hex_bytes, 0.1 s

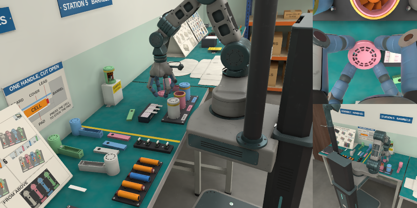R -10 517 1148, -1 100 0, -92 -1 -40, 48, tips 0 -34 156, 33 0 156, 0 33 156, -34 0 156. Base. Camera 592, -4 45 89, 100 8 0

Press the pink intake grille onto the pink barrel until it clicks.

89779D757800800800CBB800800800800800800800800800800800800800800800
